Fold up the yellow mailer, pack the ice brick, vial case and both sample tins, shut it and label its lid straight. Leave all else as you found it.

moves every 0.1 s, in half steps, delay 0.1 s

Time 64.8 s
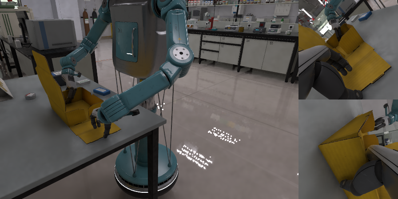C524 R387607491464588469565500424003t513538623i519556624m505557624e397549592 L449606419483596521562527426047t515485624i521422625m504422625e523540424

Rm500493497 L491504511t500499500
L496502505503500503500
L497500503
L497496503505500504500t501497500
L499482502508500507500
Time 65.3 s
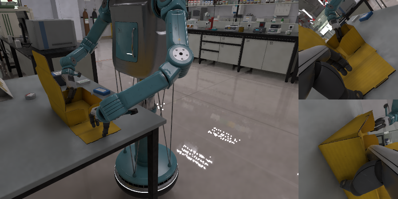C524 R387607491464588469565500424003t513538623i519556624m504557624e397549592 L448606420482596522561528426049t515486624i521422625m504422625e523541425

L499466502514500512500t501496500
L497458503515500513500t501495500
L495460506518500513500t501494500e504494495
L489462509518500513500t501493500
L485462514517502514500t501491499
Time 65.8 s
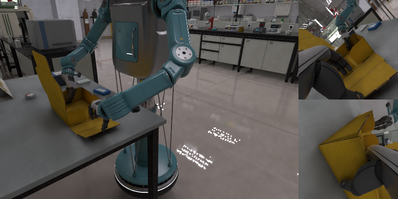C524 R387607491464588469565500424003t513538623i519556624m504557624e397549592 L447597421473590533558543431052t515489625i521422625m504422625e525540424

L482466521514502512500t501489499
L480474523511500509500t501488499
L495494506508500507500t501487499
L512516486t501487499
L521526476t501489499
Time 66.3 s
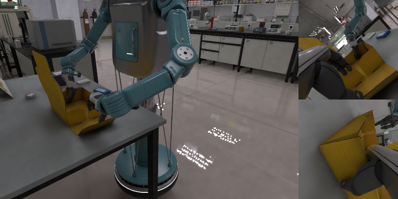C524 R387607491464588469565500424003t513538623i519556624m504557624e397549592 L445591423466585540555552435047t515485624i521422625m504422625e525540425

L523526470t501492499
L525530468t500502500
L519534474t499507501
L510536485498500499500
L501534496498500496500t499505500
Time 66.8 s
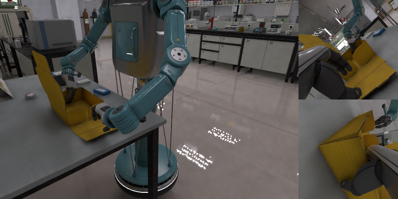C524 R387607491464588469565500424003t513538623i519556624m504557624e397549592 L451599416466585541554553435043t516481624i521422625m504422625e520541425

L492528506t500502500
L487520515497500497500
L482508521
L479494524
L476466524
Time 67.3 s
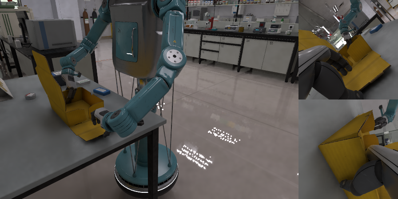C524 R387607491464588469565500424004t513538623i519556624m504557624e397549592 L449604420467586539555551434049t515486624i521422625m504422625e517542427

L479438521498500499500e544486485
L479426524e544480483
L474428530t500498500e533482486
L469434536
L465440541
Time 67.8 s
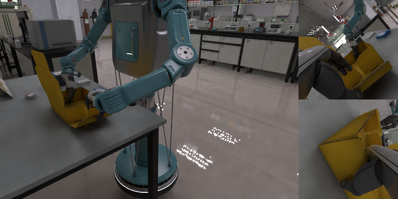C524 R387607491464588469565500424004t513538624i519556624m504556623e397549592 L442588427468587538556550433048t515485624i521422625m504422625e526540424

Rm500495499 L460448547t500497500
L456454552
L452464556
L449474559t500496500
L448486561
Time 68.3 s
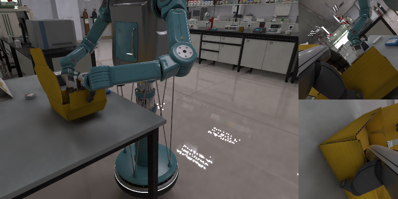C524 R387607491464588469565500424004t514537624i519556624m504556624e397549592 L431575440468587538556550434048t515485624i521422625m504422625e525539423

L448496561500500500500e464508508
L452506556e462510510
L458510549e465512513
L474508530
Rt504528487 L493504508t501494499
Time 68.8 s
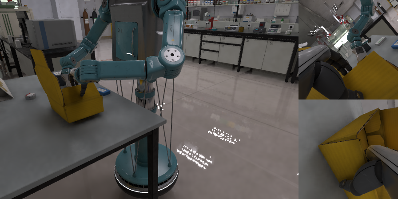C524 R387607491464588469565500424004t513538624i519556624m504556624e397549592 L419575454468587538556550433049t515487625i521422625m504422625e516541426

L523496470
L548490441
L561498426
L562508424
Rt505526488m500493497 L560520425t500500501
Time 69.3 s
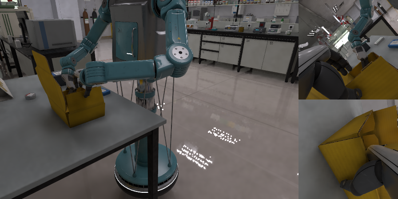C524 R387607491464588469565500424004t513538623i519556624m504557625e397549592 L429575443468587538556550434044t515481624i521422625m504422625e522539424

L560524427t500501500e529486491
L561516429t500502500e529480488
L563504427497500497500t500502500
L563502427494500495500
L557508433492500493500
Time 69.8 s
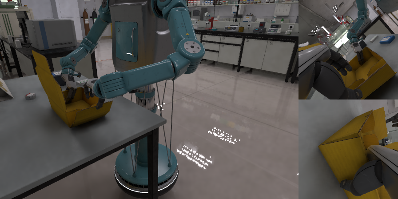C524 R387607491464588469565500424003t512538623i519556624m503557624e397549592 L446578424468587537556549433046t515483624i521422625m504422625e531535421

L535508456t500501500
hold
hold
hold
hold
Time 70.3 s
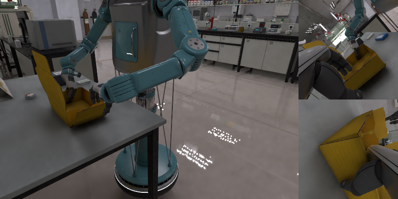C524 R387607491464588469565500424003t512538623i519556624m503557624e397549592 L452579416470589535557546432047t515484624i521422625m504422625e533533420

hold
hold
L497500500
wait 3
L502532501498500499500
L502560504497498497500
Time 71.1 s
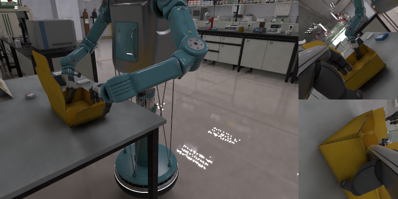C524 R387607491464588469565500424003t512538623i519556624m503557624e397549592 L452579416470589535557546432047t515484624i521422625m504422625e533533420

L494564513
L482548524
L467514538495500496500
L458482549492500491500e502492494
L456466552489500491500
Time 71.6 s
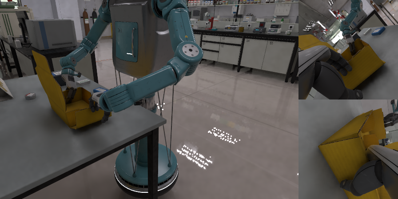C524 R387607491464588469565500424004t512538623i519556624m503557624e397549592 L448589422472591532559543431046t515484624i521422625m504423625e530538423

L456466552489500491500
L453472555488500490500m500499501
L450480558485500487500m501500501
L449492559483500486500
L450504558485500484500
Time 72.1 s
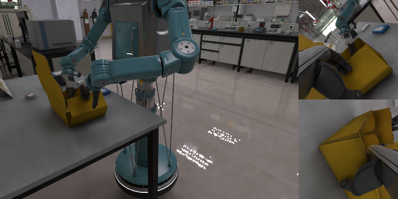C524 R387607491464588469565500424003t512538623i519556624m503557624e397549592 L436582436482596521562528427047t515484624i521422625m504422626e527535421

L452518553485500487500
L458534546485500487500
L470552535488500490500
L479564524491500492500m499498500e467516517
L488570514494500495500e476516516
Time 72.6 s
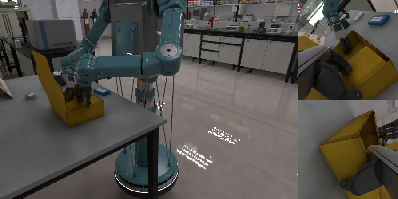C524 R387607491464588469565500424003t512538623i519556624m503557624e397549592 L426590448493599509565511425045t515484624i521423625m505425625e514538423

L493562505495500496500m499497500
L499540502497500497500
hold
hold
Lm500501500
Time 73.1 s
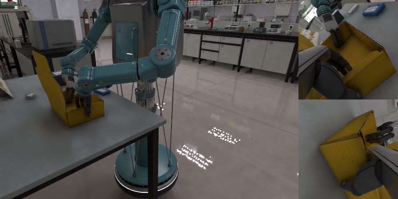C524 R387607491464588469565500424004t512538623i519556624m503557624e397549592 L425601449495600506565507424048t515485624i521422625m504421625e510541426

Lm501502500
Lm501505500
Lt500492500i500504500m500502500
hold
L498502499498500499500i500504500
L500504497493500502500t501492499i500505500m500503500
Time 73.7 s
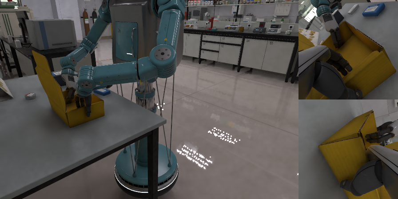C524 R387607491464588469565500424004t512538623i519556624m503557624e397549592 L425601449496600505565507424045t515483625i521423625m504422625e510541426

L501506493485500505500t501491498i500506499m500504499
Rt504526488m501493496 L502508489482500506500t500490498i500507499m500504499
L502508489482500508500t500490499i500508499m500504499
L507508492483500514500t499491499i500509499m500504500
L509508492482500518500t499492499i499509499
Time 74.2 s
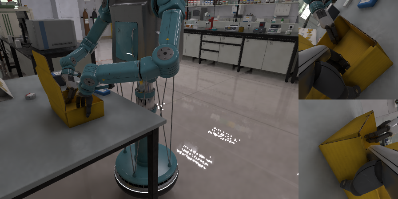C524 R387607491464588469565500424004t512538623i519556624m504557624e397549592 L425602447490599492565501424032t516475623i521428625m504427624e512540425

L509510492483500520500t500491498i499510498m500504499
L508510494483500520500t500492498i499511498m500504499
L505508497483500520500t501492498i500510497m500505499
L505508497484500518500t501493499i500510498
L505508497490500512500t501492498i500511497m500503500
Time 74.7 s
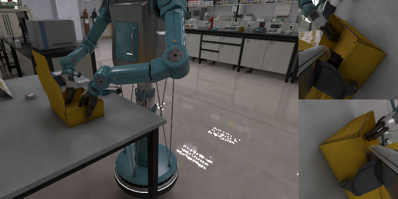C524 R387607491464588469565500424004t512538623i519556624m504557624e397549592 L427603445472593477565500424019t515467622i521434624m504433624e521542426

Lt501490498i499512497m500504500
Lt501489497i499514496m500505499
Lt501487497i499515496m500505499
Lt502486496i500516496
Lt502485495i500516495m501505498
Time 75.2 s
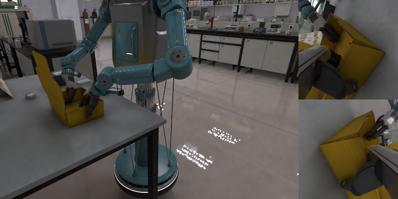C524 R387607491464588469565500424004t512538623i519556624m504557624e397549592 L427603446468591474565501424017t515466623i520434625m504435624e524542427

Lt502484494i500517495m501506498
Lt502483494
hold
Lt502482493i499518494m500506498
hold
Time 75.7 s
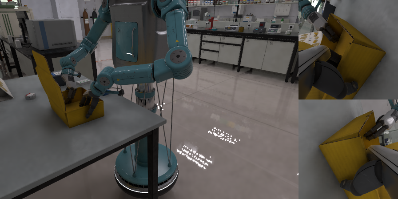C524 R387607491464588469565500424004t512538623i519556624m504557624e397549592 L427603445468591474565501424015t515466623i522436625m504436624e524542427

Lt502480492i499518493m500506497
hold
Lt502478491i499520493m500508497
hold
hold
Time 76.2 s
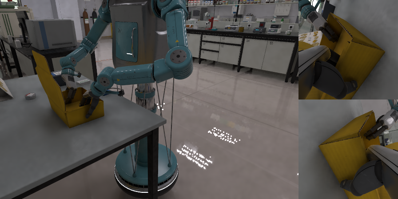C524 R387607491464588469565500424004t512538623i519556624m504557624e397549592 L427604445468591474565501424005t515462622i522442623m504441622e524542427

Lt503480492m500504499
hold
hold
L499508502495500503500t502485494i498511496m500504499
L500512500488500514500t502488496i498509497m500503499
L500514500483502520500t501491498i499507498m500502500
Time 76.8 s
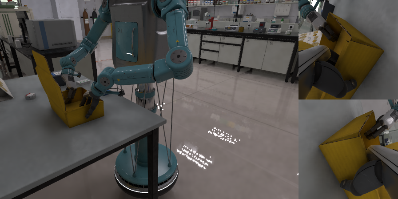C524 R387607491464588469565500424004t512538623i519556624m504557624e397549592 L427604445467590472565500424004t515461622i522443623m504442623e525543427

L498516499482502521500t501493498
L498518499484500518500i500506498m500501500
L498518499488500514500i499507498m500502499
L500518500489500509500t502492498i499506498
L500518500489500509500t502493498
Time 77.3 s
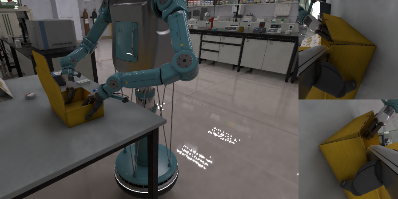C524 R387607491464588469565500424004t512538623i519556624m504557624e397549592 L427605444452579461564501423005t514462622i521443624m504442623e531547431

L501520498493500508500
L501522498496500505500t502492498i500505499
Rt504525489 L501526498t502490497m500500501
L503530497i500504499
L503532497
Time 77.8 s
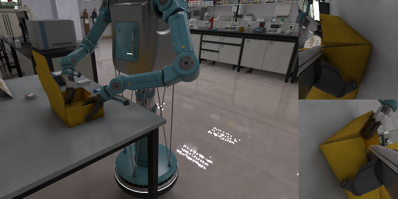C524 R387607491464588469565500424004t512538623i519556624m504557624e397549591 L427606445448574458564501423005t515464623i521444624m504442623e533549434

L503534497t502490497
L503534497
hold
hold
Rt503517494i501488495m500495498 Lt502493498i500502499
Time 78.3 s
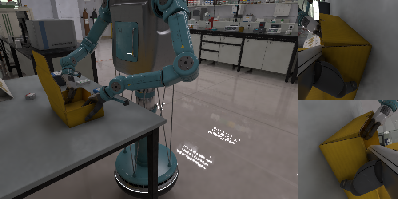C524 R387607491464588469565500424004t512538623i519556624m504557624e397549591 L427607445449575458565501424006t513464623i521444624m504442624e532548434

R502508501t501504499i500497499m500499500 L503528497t501498500i500501500
R502506501t500499500i500501500m500501500 L503526497t500501500i500499500m500499500
Rt500499500i499502500m500502500 L504524495t500501500i500498500m500498500
R500504500t500499500i500502500m500502500 L504522495t500501499i500497500m500497500
Rt500498500i500502500m500502500 L504518495t501502499i500497500m500497500
R498500499t501491500i500508501m500507500 L504516495t501507500i500492501m500493501
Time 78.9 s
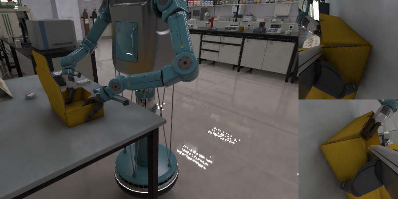C524 R387607491464588469565500424008t512536624i519559624m503559624e397549591 L427607445449576458564501423010t513467624i521442624m504440624e532548434

Rt502488500i501515501m500510501 Lt502509501i500491501m500492501
R500498500t503491500i501516501m501508501 L504514495t501507501i500492501m500493501
R500494500i502514501 L504506495
R500472497503502497500i501505500 L502482494501500496500i500497500
R501448496505502494500i501498500 L500454494509500489500
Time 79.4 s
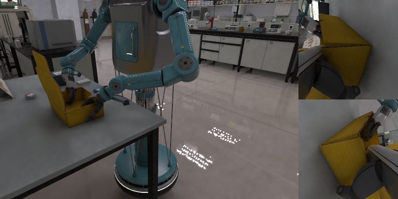C524 R387607491464588469565500424033t514525624i521576625m504569625e397549592 L427606445449575458564500423029t515476624i521432625m504431625e533548434

R501434496507500492500t500499501i500494500 L495432496514500483500
R498432499508500491500i500494500 L497430497518500479500
R496432499509500489500 L497430497521500476500m500499500
R496436499509500489500i500498500 L498434496521502476500
R497460500507500492500e489492488 L498458496513502485500
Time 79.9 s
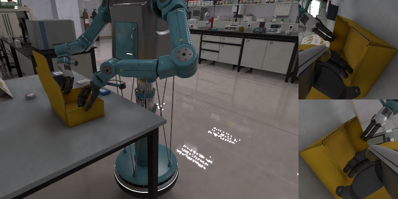C524 R387591491470592475564500423032t515523625i521571625m504569625e391544590 L427591444463587468565500424031t515476624i521430625m504431625e528540424

L500486497505500494500
hold
L500500500
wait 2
R502500501
hold
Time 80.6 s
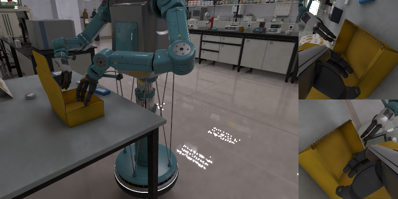C524 R387586491474594478564500423031t515523625i521570625m504569625e390543589 L427586444469591474564500423031t515476624i521430625m504430625e525537422

hold
R500502500
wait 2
R491488550505506491500t500495500i500505500m500506500 L497484500512488489500t501507500i500494500m500494500
R481476599513514482500t500489500i500511500m500511500 L496466499524474481500t501512500i500488500m500488500
R474476623514516478500t501485500i500515500m500516500 L494458498528468477500t500517500i500484500m500484500
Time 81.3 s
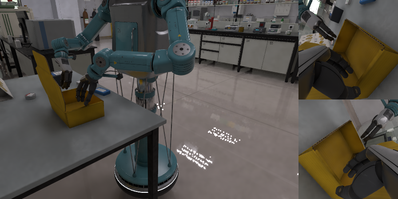C524 R387585495475595480563500422033t515523625i521571625m504571625e390542592 L427585444472593476567501425034t515477624i521429625m504429625e524536422

R474482623514516478500t501483500i500517500m500517500 L495458496529468475500t500518500i500483500m500483500
R475492621515516476500t500484500i500516500m500516500 L494460495529468475500t500515500i500485500m500485500
R475506615517516477500i500510500 L495464496528470477500i500491500
R479534592514514480500 L497476497517482486500
R485552564510510485500
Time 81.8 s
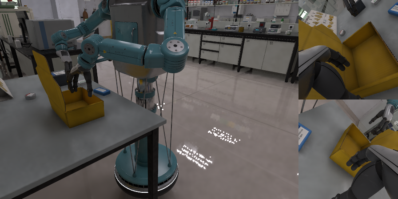C524 R381582527493600495551499414080t515500625i521595626m504595625e389524616 L427574444498600497585501448081t515501624i521405625m504405625e517534420

R493540533507506492500 L501500498501498498500
hold
hold
hold
hold
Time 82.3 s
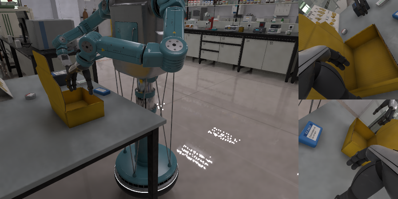C524 R379589536500600500546500411083t515498625i521596626m504596625e391522620 L427573444500600501587500451083t515502624i521404625m504404625e517533420

B499499500
B495495504
B487489510
B478481518
B470473524
R502500504 B464467530
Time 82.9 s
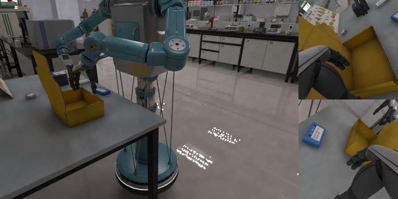C524 R380589539500600500549500413083t515498625i521596626m504596625e389522623 L431573448500600501588500453083t515502624i521404625m504404625e521533427

B459462534
L499500501 B455459537
B453457539
B453457539
B455459537
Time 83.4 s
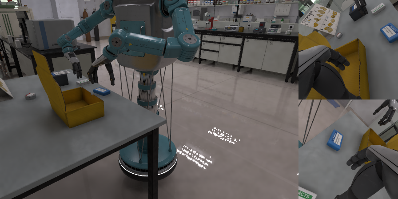C524 R383589556499600500560500420083t515498625i521596626m504596625e382522640 L445573472500600501594500465083t515502624i521404625m504404625e538533463

B458462535
B463466531
B470472525
B478480519
B486488512
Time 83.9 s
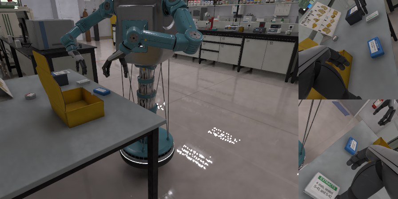C524 R384589573499600500569500428083t515498625i521596626m504596625e372522655 L456573497500600500597500477083t515502624i521404625m504404625e549533499

B494495505
hold
hold
hold
hold
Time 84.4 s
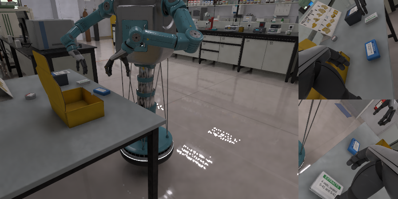C524 R384589574500600500571500430083t515498625i521596626m504596625e370522657 L458573500500600501598500480083t515502624i521404625m504404625e551533505

hold
hold
R500526500 L470520528500472500500
R500550500 L439538557499444498500
R498554501 L424546571500432500500
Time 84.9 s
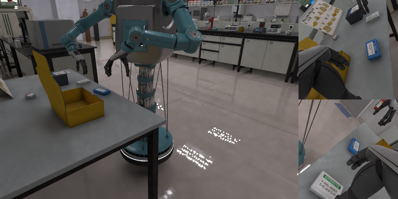C524 R384591574499600500571500430083t515498625i521596626m504596625e371523657 L456575502501600501599500487083t515502624i521404625m504404625e550535506

R498544501 L423544569498430501500
R500526500500498500500 L424544568498430501500
L425544569498430501500
R500500500 L427546568498430501500
L431548564498434501500
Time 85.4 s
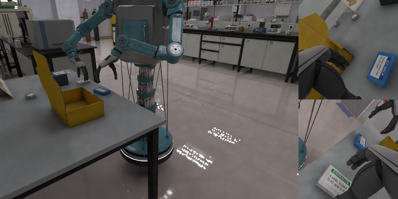C524 R384600575500600500572500430083t515498625i521596626m504596625e373529655 L436587520501600501588499547083t515502624i521404625m504404625e529553522

L453556545498448501500
L475560525498464501500
L492542510498480501500
hold
hold
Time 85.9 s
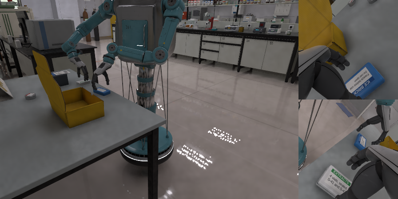C524 R384600575500600500572500430083t515498625i521596626m504596625e373529656 L426600530500600500562499579083t515502624i521404625m504404625e514559540

L498500501
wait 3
L502498499
R501498497
hold
hold
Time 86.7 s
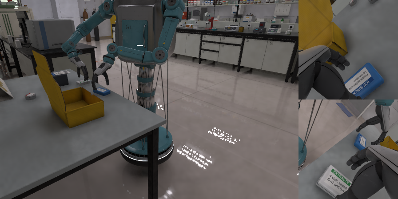C524 R384600574500600500572500430083t515498625i521596626m504596625e373529655 L426600530500600500561500579083t515502624i521404625m504404625e514559540

hold
R500518500500498500500 L499518498
R500534500500496500500 L499534498
R500536500 L500536500
R500528500500498500500 L500528500
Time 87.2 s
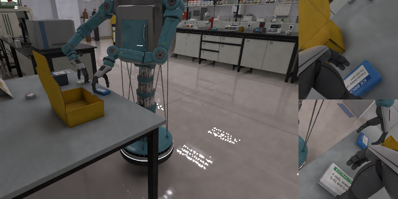C524 R384604574500600500573500431083t515498625i521596626m504596625e374531654 L426604530500600500561500579083t515502624i521404625m504404625e514559541

R500518500 L500518500
hold
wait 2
Rt500503500i500495500m500495500 Lt500494500i500506500m500505500
hold
Ri500496500m500495500 Lt500494500i500505500m500505500
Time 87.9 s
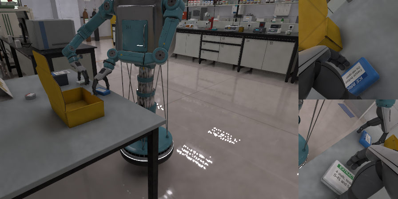C524 R384607574500600500573500432081t515499625i521595626m504595625e375533653 L426607530500600500561500579081t515501624i521406625m504405625e514560542

Rt500502500i500496500m500495500 Lt500494500i500505500m500505500
Rt500502500i500495500m500495500 Lt500494500i500506500m500505500
Rt500502500m500495500 Lt500495500i500505500m500505500
Rt500502500i500495500m500495500 Lt500495500i500505500m500505500
Rt500502500i500495500m500495500 Lt500495500i500505500m500505500
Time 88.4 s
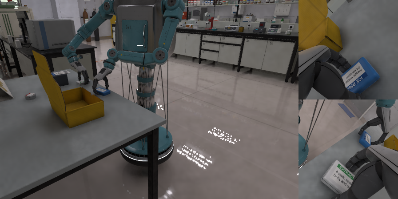C524 R384607574500600500573500432069t515503625i521587625m504586625e375533653 L426607530500600500561500579062t515492624i521415625m504413625e514560542

Rt500502499i500495500m500495500 Lt500495500i500505500m500505500
Ri500495500m500495500 Lt500496500i500505500m500505500
Rt500503500i500495500m500495500 Lt500501500i501500500m500505500
Rt500506500i500495500m500495500 Lt500499500i500501500m501500500
Rt500506500i500495500m500495500 Lt500491500i500505500m500501500
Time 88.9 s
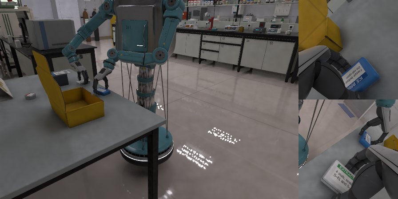C524 R384607574500600500573500432059t515506624i521579625m504579625e375533653 L426607530500600500561500579053t515488624i521420625m504420625e514560542

Rt500505500i500495500m500495500 Lt501482498i500510499m500503499
Rt500505500i500495500m500495500 Lt501479497i500513498m500506499
Rt500504500i500498500m500499500
Rt501512499i500494499m500498499 Lt501480497i499514498m500508499
Rt501520498i500490498m500495498
Rt501522497i499488497m500494498
Rt501522497i499486497m500491498
hold
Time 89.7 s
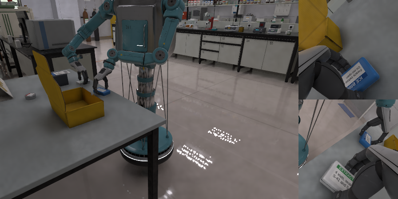C524 R384608574500600500573500432047t515512624i521574625m504574625e375533653 L426607530500600500561500579051t515486624i521421625m504420625e514560542

hold
R500486500 L500486500
R502468499 L502470499500502500500
R508440490500508500500 L510442494500518500500e515490467
R519418481500516500500 L523422488500536500500e533484442
R538414463500524500500 L540428478500550500500e556480428
